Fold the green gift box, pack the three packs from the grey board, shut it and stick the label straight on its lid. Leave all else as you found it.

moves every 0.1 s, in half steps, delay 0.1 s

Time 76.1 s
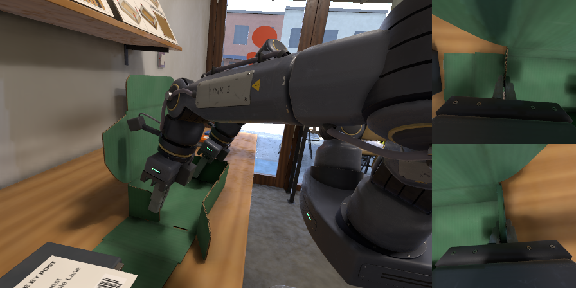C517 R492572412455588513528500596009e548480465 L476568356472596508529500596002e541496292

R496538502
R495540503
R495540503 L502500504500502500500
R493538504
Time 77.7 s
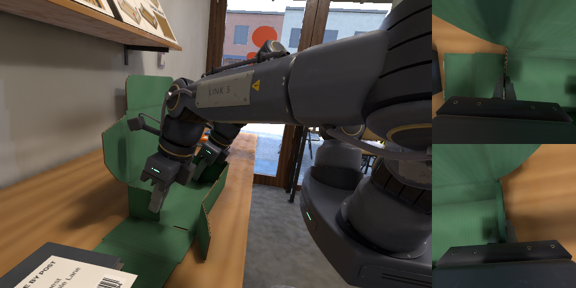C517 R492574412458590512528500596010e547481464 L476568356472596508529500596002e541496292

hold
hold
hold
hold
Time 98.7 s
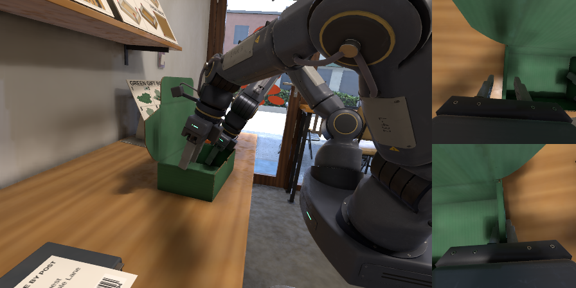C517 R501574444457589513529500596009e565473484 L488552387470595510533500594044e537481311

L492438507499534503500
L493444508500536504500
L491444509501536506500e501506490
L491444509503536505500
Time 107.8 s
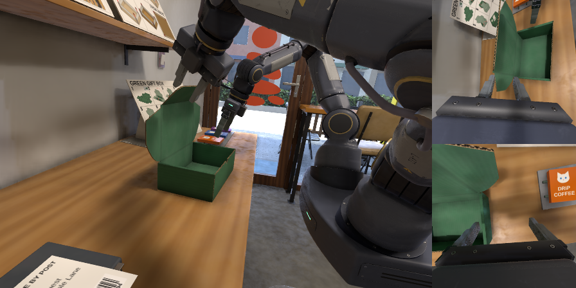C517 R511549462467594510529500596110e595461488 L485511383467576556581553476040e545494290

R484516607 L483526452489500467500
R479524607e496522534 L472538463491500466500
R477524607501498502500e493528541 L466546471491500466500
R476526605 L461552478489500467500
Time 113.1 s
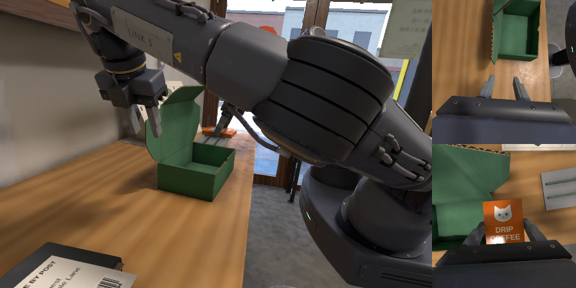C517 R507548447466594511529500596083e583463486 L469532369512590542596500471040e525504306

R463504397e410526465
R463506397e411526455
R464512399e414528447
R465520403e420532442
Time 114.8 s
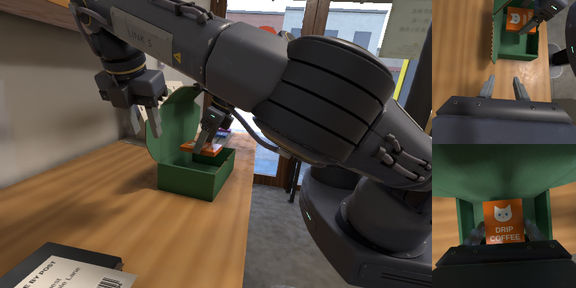C517 R495553416465593510529500596083e558472471 L469532369512590543596500471040e526504306

R500594500
R501588502
R501562502e472530495
R503536501e481522499
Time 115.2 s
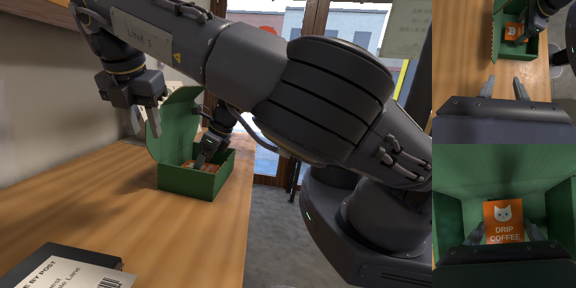C517 R494572416466593510529500596083e550478468 L468532369512590543596500472040e526504306

R503516501
R503506501
hold
hold
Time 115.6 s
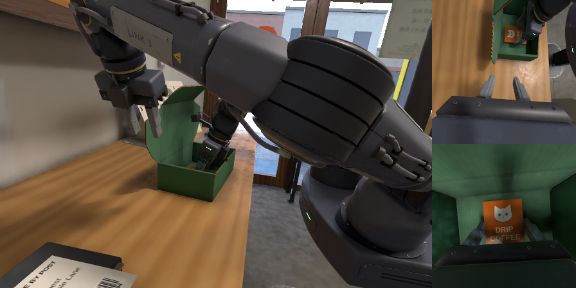C517 R495575416466593510529500596083e549480468 L469532369512590543596500471040e526504306

hold
R501498502500500500517
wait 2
R503500501
hold
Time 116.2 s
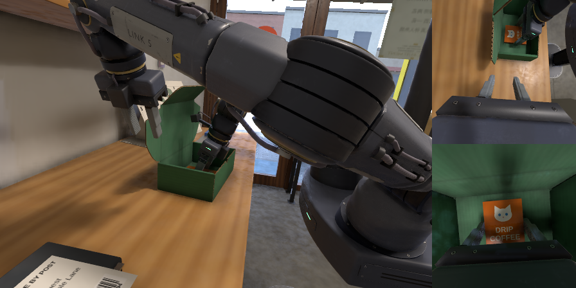C517 R494575416466593510529500596097e549480468 L469532369512590543596500471040e526504306

hold
R503474501
R503430501
R505398504
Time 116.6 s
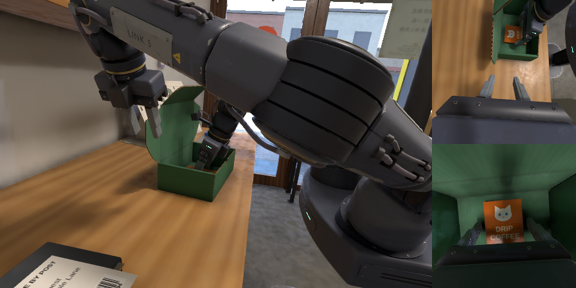C517 R495569416466593511529500596100e551477469 L468532369512590543596500471040e526504306

R509390509e545464519
R515412528
R525436553
R535462579
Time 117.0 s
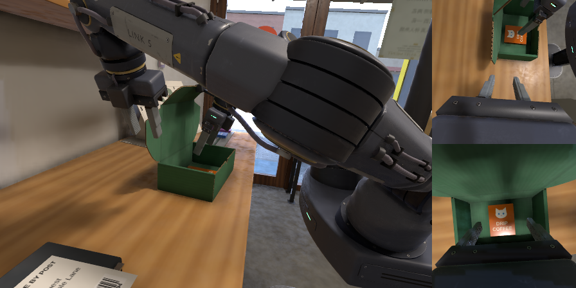C517 R497550421465593510529500596100e562470475 L469532369512590543596500471040e526504306

R543478598
R543488607
R540494606e583480543
R539498608e584482536
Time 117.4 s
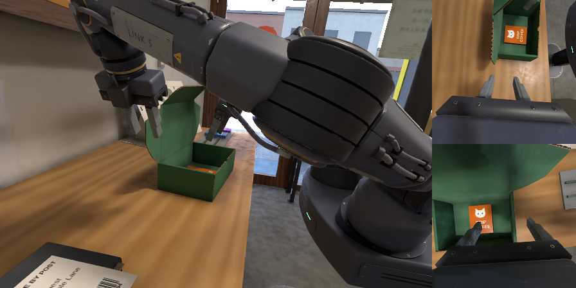C517 R504547440465593510529500596100e576465482 L469532369512590543596500471040e526504306

R538500607e583484523
R531500611
R522504609
R511508611500498500500
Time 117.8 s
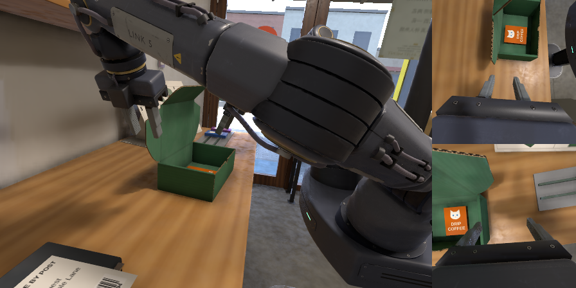C517 R511548462465593510529500596100e594461488 L469532369512590543596500471040e526504306

R503514613
R497514614502496499500
R496516612
R494516613e503522535
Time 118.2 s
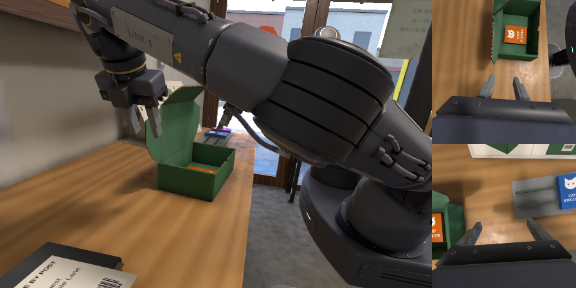C517 R511551488466594509526500596100e601461491 L469532369512590543596500472040e526504306

R494516613501498502500e502528540
R495516615500496500500e499532544
R496514612500496500500e496532543
R495514610e493538545
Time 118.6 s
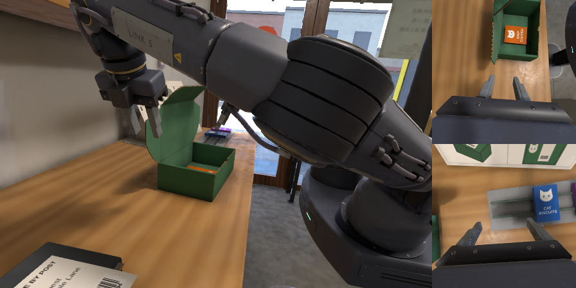C517 R509554512466594508524500597100e601468500 L469532369512590542596500472040e526504306

R495516610501498502500
R494516613501496502500
R495514610
R497512586502498499500
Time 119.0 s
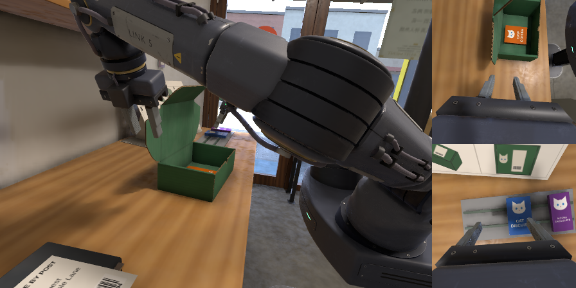C517 R508558532465593507522501598100e600474507 L469532369512590542596500472040e526504306

R500506546
R500500509
hold
hold
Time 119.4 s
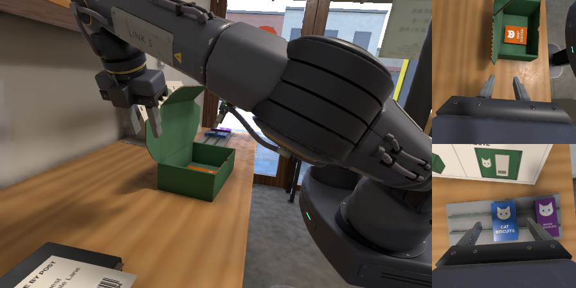C517 R507559540465594508521500598100e598480511 L469532369512590542596500472040e526504306

hold
hold
R501496497
R500496496
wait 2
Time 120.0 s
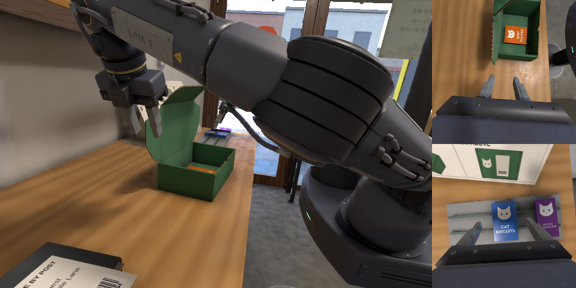C517 R507559540465593508522500598100e598479511 L469532369512590542596500471040e526504306

hold
R503534501501500502496
R502564504
R502566504
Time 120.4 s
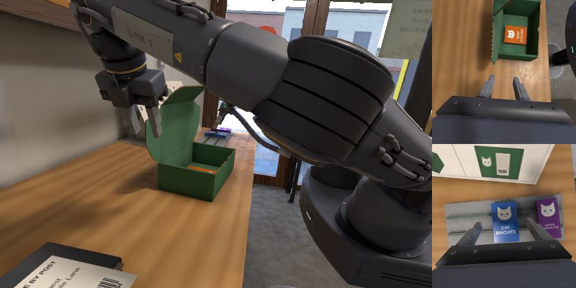C517 R507566540465593508522500598100e597482512 L469532369512590542596500472040e526504306

R500538500
R504518498500500500500e499514510
R503510496
hold
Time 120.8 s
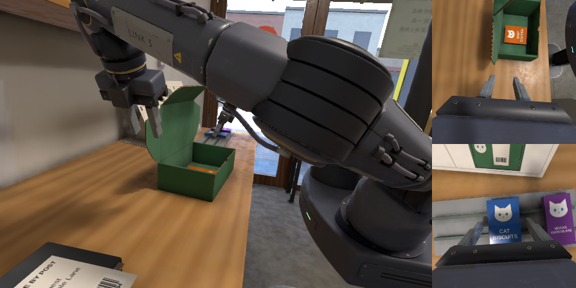C517 R507572540465593508522500598096e596485515 L469532369512590542596500472040e526504306

hold
hold
R503498501500500500469
hold
R502498499
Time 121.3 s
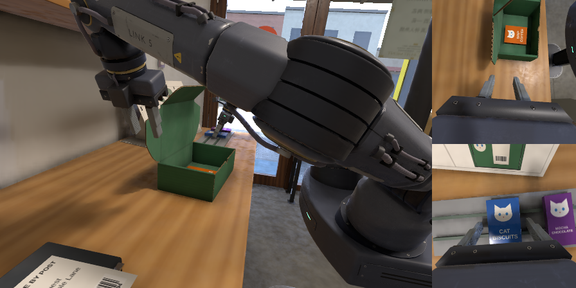C517 R507572541465593508522500598096e596485515 L469532369512590542596500472040e526504306

hold
hold
hold
R502490499
R502476499500500500494
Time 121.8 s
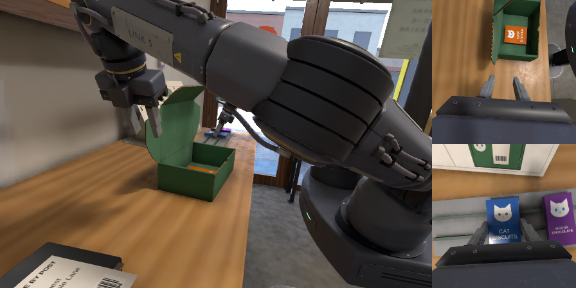C517 R507572540465593508522500598069e596485514 L469532369512590542596500471040e526504306

R500450496
R500424488
R502418467500502500500
R507438439
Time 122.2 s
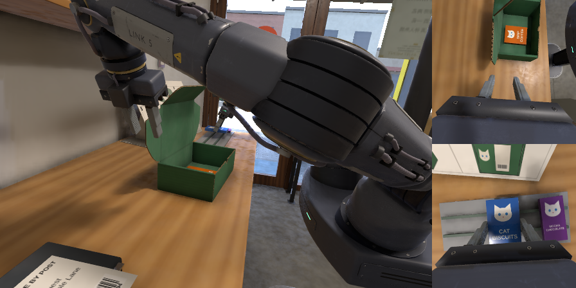C517 R507560539465593508522500598069e599478510 L469532369512590542596500471040e526504306

R508462411500502500500
R508476395e512458459
R509484388498502501500e510462460
R510488382498504501500e507464459
